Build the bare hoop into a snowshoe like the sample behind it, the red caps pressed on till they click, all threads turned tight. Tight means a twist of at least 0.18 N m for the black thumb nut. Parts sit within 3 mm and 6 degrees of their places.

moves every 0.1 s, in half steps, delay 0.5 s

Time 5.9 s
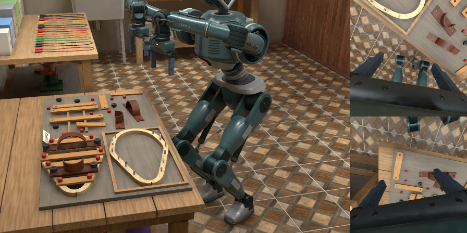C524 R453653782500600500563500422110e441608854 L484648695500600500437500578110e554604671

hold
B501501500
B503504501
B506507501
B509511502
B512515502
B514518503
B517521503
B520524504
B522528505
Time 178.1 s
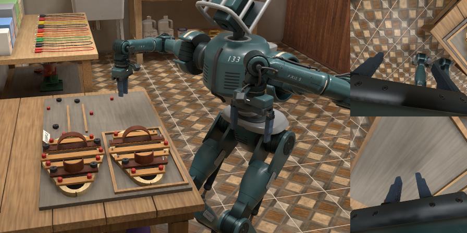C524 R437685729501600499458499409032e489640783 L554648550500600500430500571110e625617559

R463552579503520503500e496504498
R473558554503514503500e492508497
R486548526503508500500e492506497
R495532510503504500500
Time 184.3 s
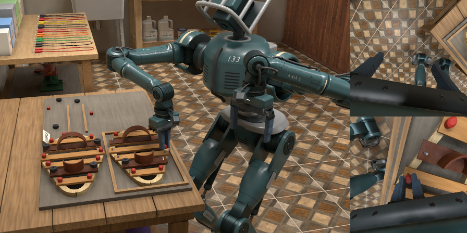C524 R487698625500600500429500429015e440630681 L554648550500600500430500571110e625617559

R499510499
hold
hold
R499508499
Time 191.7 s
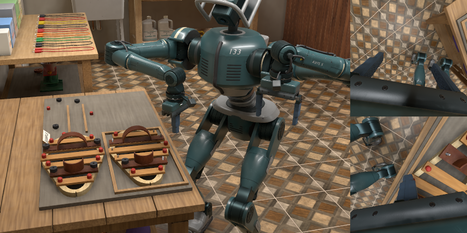C524 R499687637500600500450500413000e439624680 L583648583500600500414500550110e650617615

B483481532
B488486523
B493492513
hold
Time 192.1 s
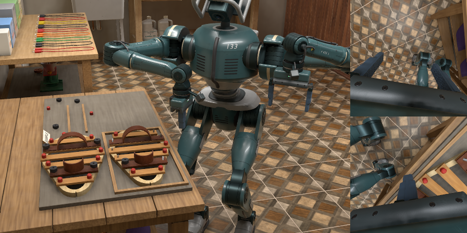C524 R504687647500600500465500406000e438624679 L596648608500600500406500535110e657617649

hold
hold
hold
hold
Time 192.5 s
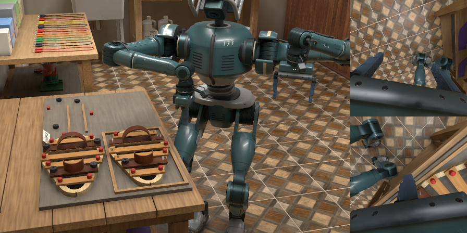C524 R506687652500600500474500403000e437624678 L601648621500600500404500527110e658617664

R486492502
R464486505500498500532
R432486507500494500500
R403492512500492500500
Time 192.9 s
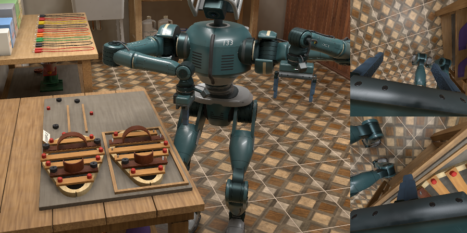C524 R506687652500600500474500403000e437624678 L602648621500600500404500526110e658617664

R382496515500490500500
R370498517499486501500
R367500517500484503500e437502604
R367502517501484501500
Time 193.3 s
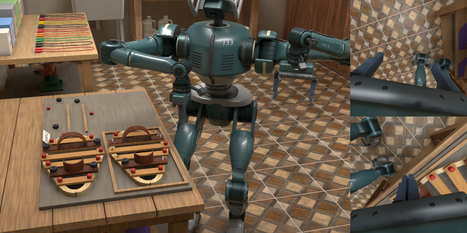C524 R499685653501600500476500403011e431624684 L602648621500600500404500526110e658617664

R369500515500484500500
R367500517500484503500
R365500516500482503500
R367500517501482501500
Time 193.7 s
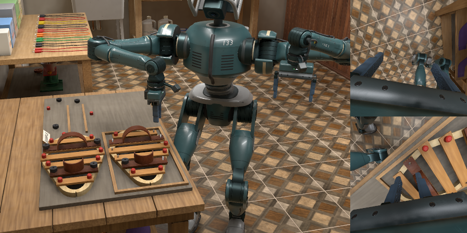C524 R472684657501600500486500401032e415625706 L601648621500600500404500526110e658617664

R369500518500482500500
R367502517499482501500
R366502518500482503500
R370502517500484503500
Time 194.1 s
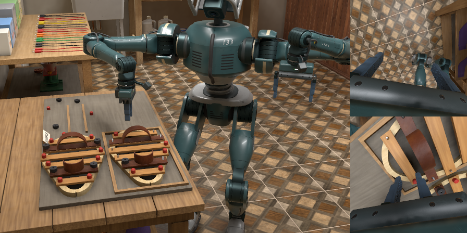C524 R444684661501600500498500400032e409627727 L602648621500600500404500526110e658617664

R370510517500484500500
R373522514500484500500
R395542511500488503500
R420560510500490503500
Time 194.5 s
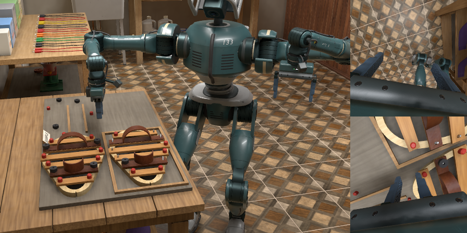C524 R415684666501600500511500401032e408629740 L602648621500600500404500526110e658617664

R453560504
R483546499499496501500
R497526497
R501508499e500494497 Le500502500
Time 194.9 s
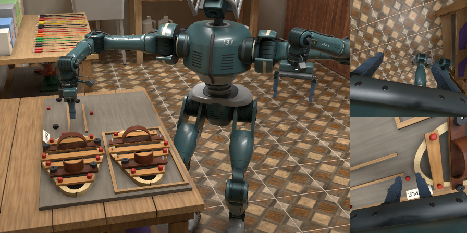C524 R389689670501600500521500402032e408630741 L602648621500600500404500526110e658617664

hold
hold
hold
R500510500
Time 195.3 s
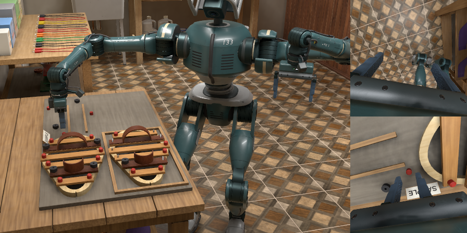C524 R382699671501600500524500403032e408632739 L602648621500600500404500526110e658617664

R500520500501498501500
R500532500
R499538499
R500534500
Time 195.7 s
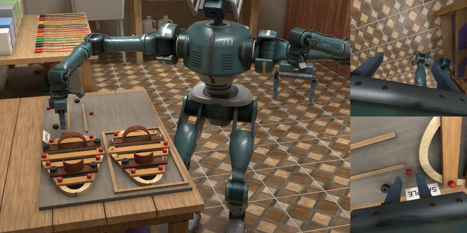C524 R383699670500600500524500403032e408631739 L602648621500600500404500526110e658617664

R501524499
R500512500
R500504500
hold
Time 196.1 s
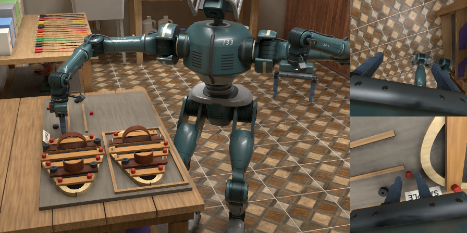C524 R383705670500600500525500403032e408632738 L602648621500600500404500526110e658617664

R500500500500500500468
hold
hold
hold
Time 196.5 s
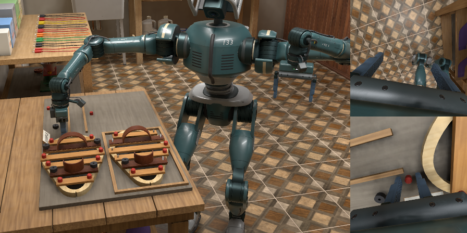C524 R383709670500600500525500403032e408633737 L602648621500600500404500526110e658617664

hold
hold
hold
hold
R500484500
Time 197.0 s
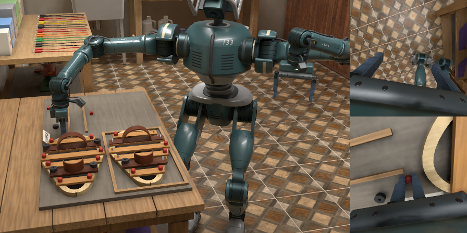C524 R383709670500600500525500403015e408633737 L602648621500600500404500526110e658617664

R500464500
R504438496
R513422488
R534414469
R557422452
R574446436
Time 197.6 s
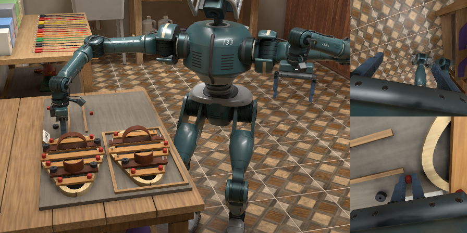C524 R383705670500600500525500403015e408632738 L602648621500600500404500526110e658617664

R586472426e508484437
R591492422e511484428
R592498420499498499500
R594500419
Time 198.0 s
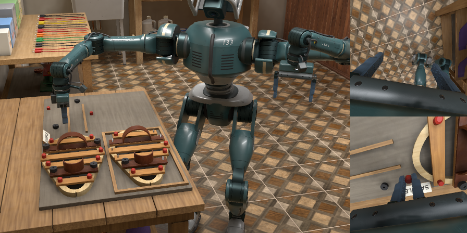C524 R390688664500600500525500403015e408629736 L602648621500600500404500526110e658617664

R594502419
R592502420
R592504420
R591514422500500497500
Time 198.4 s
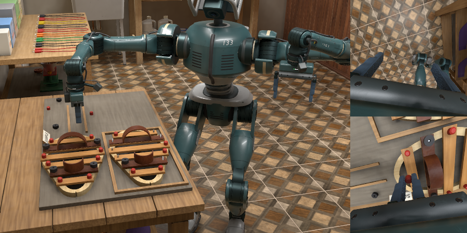C524 R408684647499600500526500403015e410626721 L602648621500600500404500526110e658617664

R589524426
R573542438e549514435
R554554455e540520451
R527552476e523520474
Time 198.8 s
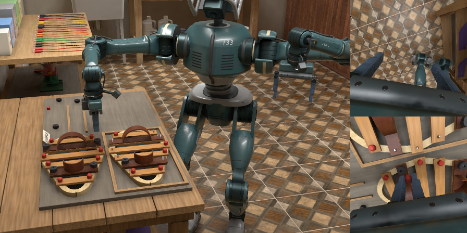C524 R428684629499600500526500403015e417626703 L602648621500600500404500526110e658617664

R510540491
R501520499
hold
hold
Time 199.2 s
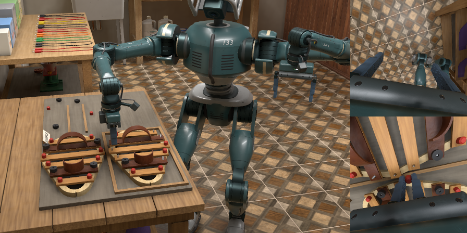C524 R443692616500600501526500403015e427630687 L602648621500600500404500526110e658617664

hold
hold
hold
R499498499
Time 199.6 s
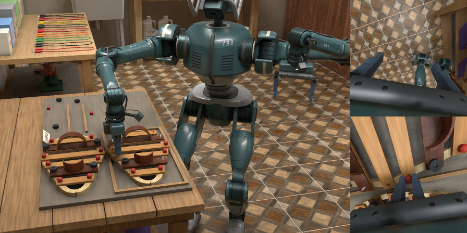C524 R445698614500600500526500403015e429632686 L602648621500600500404500526110e658617664

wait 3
R500502500
R500506500
R500512500
R500514500
R500514500
R500514500
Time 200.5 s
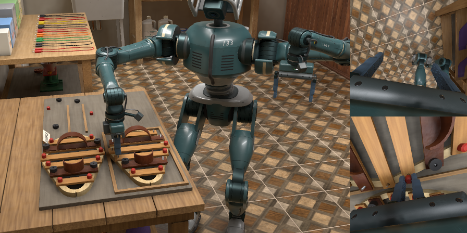C524 R445698614500600500526500403015e429632686 L602648621500600500404500526110e658617664

R500510500
hold
hold
hold
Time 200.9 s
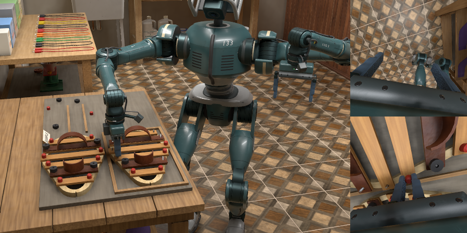C524 R445700614500600500526500403015e429633686 L602648621500600500404500526110e658617664

hold
R500506500
R500512500
R500518500
R500524500
R500522500
R500518500
R500508500
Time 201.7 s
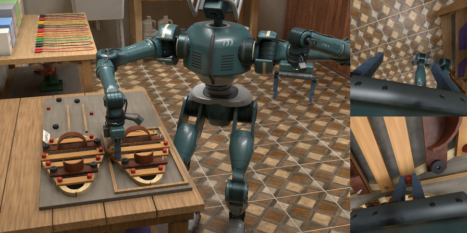C524 R445701614500600500526500403015e429634686 L602648621500600500404500526110e658617664

R499500499
R499498499
hold
hold
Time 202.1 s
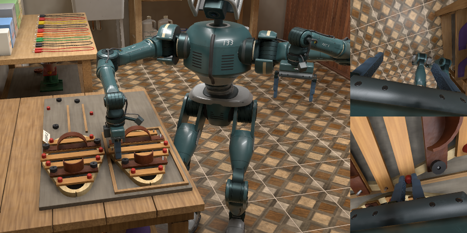C524 R445702614500600500526500403015e429634686 L602648622500600500404500526110e658617664

hold
R500498500500500500510
R500498500500500500509
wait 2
R499492501
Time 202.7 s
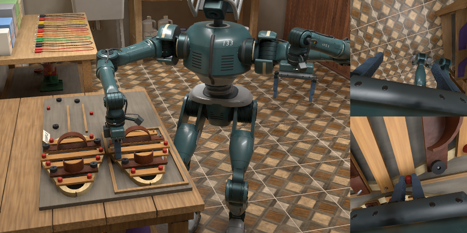C524 R445702614500600500526500403015e429634685 L602648621500600500404500526110e658617664

R498478504
R490470525500500500508
R476472557
R463478584500502500500
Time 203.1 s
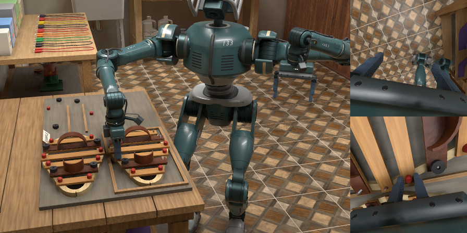C524 R445701614500600500526500403024e429634685 L602648621500600500404500526110e658617664

R457488602500504500500
R453496612500504500500
R451500616500504500500
R452500618501506501500
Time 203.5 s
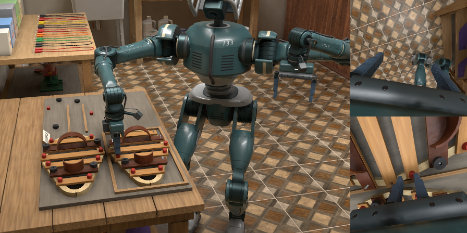C524 R442696620500600500526500403032e424631691 L602648621500600500404500526110e658617664

R451500616501506501500
R451500616
R448500619503504500500
R451500619503506500500
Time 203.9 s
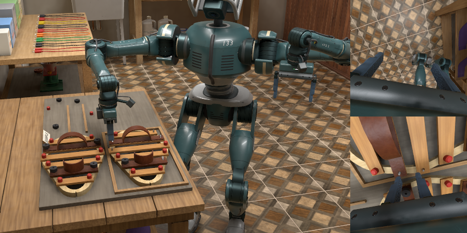C524 R433695644500600499523499403032e412630714 L602648621500600500404500526110e658617664

R451500619500506500500
R451500616500506500500
R451500616501506501500e539508618
R452500615503504500500e547510613
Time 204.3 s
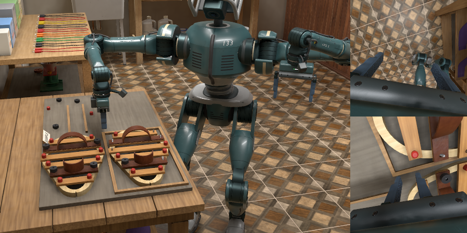C524 R423694669500600500520500402032e408631741 L602648621500600500404500526110e658617664

R454502616503504500500e555510606
R456504609e558506595
R459508601501504501500e557502578
R469514576e544498555
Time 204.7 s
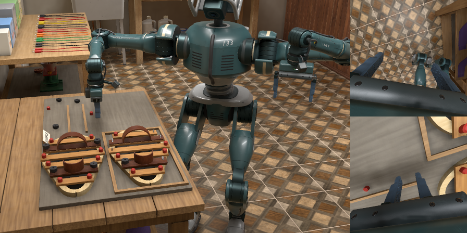C524 R414695695500600499515499401032e414632769 L602648621500600500404500526110e658617664

R480520547e525500528
R489518523
hold
hold
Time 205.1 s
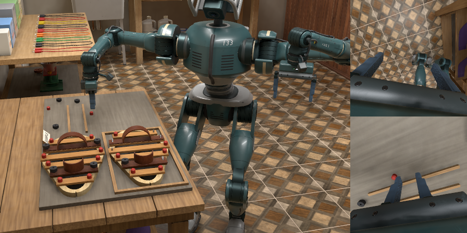C524 R405696718500600500513500401032e426633789 L602648621500600500404500526110e658617664

hold
R500500500
hold
R500506500
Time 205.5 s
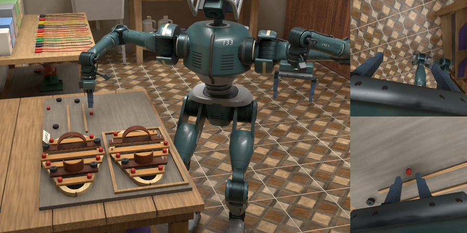C524 R402699725500600500512500401032e430633793 L602648621500600500404500526110e658617664

R500514500
R499526499
R500538497
R500538500
R500532500e496504496
R500520500e499508499
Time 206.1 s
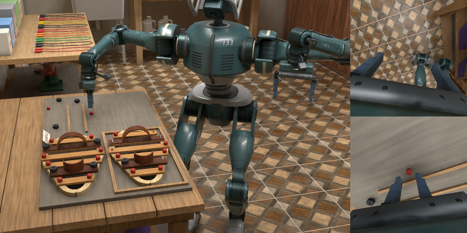C524 R402700725500600500512500401032e429633793 L602648621500600500404500526110e658617664

hold
R500500500500498500500
R500500500500498500468
hold
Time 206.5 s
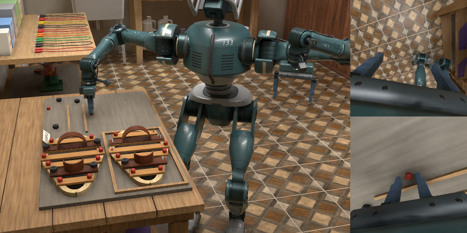C524 R402707725500600500512500401032e428633792 L602648621500600500404500526110e658617664

hold
hold
hold
hold
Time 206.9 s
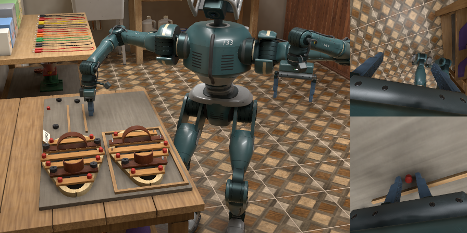C524 R402709725500600500513500401032e428634791 L602648621500600500404500526110e658617664

hold
hold
R500482500
R504462496
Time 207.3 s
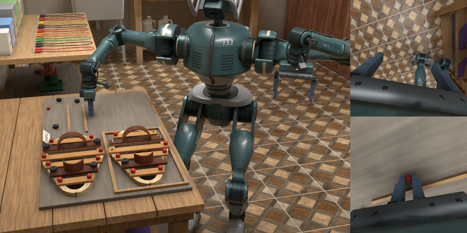C524 R402709725500600500513500401015e428634791 L602648621500600500404500526110e658617664

R524444482
R546438464
R574452445e479502476
R595472429e463508453
R602488422
R605498419
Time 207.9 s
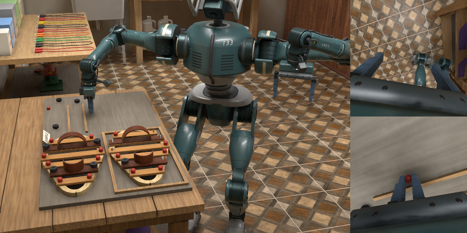C524 R403703724500600500513500401015e428633792 L602648621500600500404500526110e658617664

R607504418499500496500
R605502419
R609502418
R609500418
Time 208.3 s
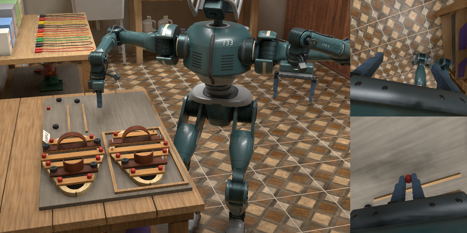C524 R419694711499600500513500401015e421633783 L602648621500600500404500526110e658617664

R608502420e487490335 Le500502500
R605502422e505488337
R596504427499500499500
R586508437
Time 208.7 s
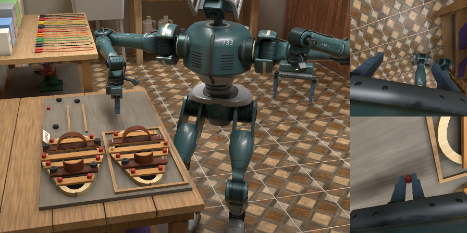C524 R441694694500600500513500401015e410631756 L602648621500600500404500526110e658617664

R558514456
R534518472
R515512489
R503504497
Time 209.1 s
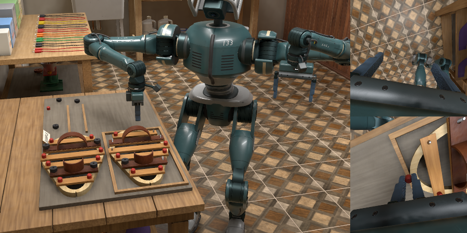C524 R464695676500600500513501401015e410629721 L602648621500600500404500526110e658617664

hold
hold
R499502499
R499506496
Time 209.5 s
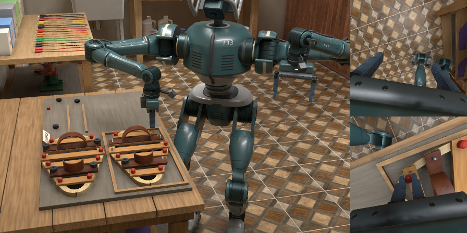C524 R475698668500600500513500401015e414630709 L602648621500600500404500526110e658617664

R500512497
R500514500
R499514501
R500514500
hold
